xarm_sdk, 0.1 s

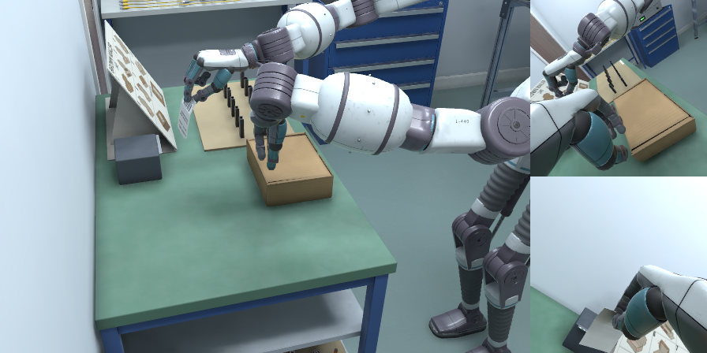R 959 -158 1076, 61 -1 -79, 79 -1 61, 0, tips 21 51 151, 25 66 153, 9 56 79. L 823 85 1019, 0 -3 -100, 3 100 -3, 22, tips 22 -37 153, 33 -79 155, 9 -79 154. Base. Camera 1107 1102 1656, -22 -81 -55, -96 26 0
right.set_servo_cartesian([958.6, -157.9, 1075.8, 142.3, 0.2, 89.4])
right.set_gripper_position(0)
right.move_thumb(21.4, 51.4, 151.3)
right.move_index(25.0, 66.3, 153.5)
right.move_middle(8.8, 56.1, 79.3)
left.set_servo_cartesian([822.8, 85.0, 1019.2, -178.1, 0.2, 178.5])
left.set_gripper_position(156)
left.move_thumb(21.6, -37.0, 153.4)
left.move_index(33.4, -79.1, 154.7)
left.move_middle(9.2, -79.5, 154.5)
base.move(0.0, 0.0, 0.0)

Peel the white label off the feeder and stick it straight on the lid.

right.set_servo_cartesian([959.6, -157.2, 1074.1, 142.7, 0.2, 89.4])
right.move_thumb(23.4, 61.4, 147.6)
right.move_index(26.8, 54.7, 148.8)
right.move_middle(8.8, 56.1, 79.1)
left.set_servo_cartesian([823.5, 85.5, 1017.7, -178.1, 0.1, 178.5])
left.set_gripper_position(155)
left.move_thumb(21.8, -37.1, 153.6)
left.move_index(33.3, -79.4, 154.9)
left.move_middle(9.2, -79.7, 154.5)
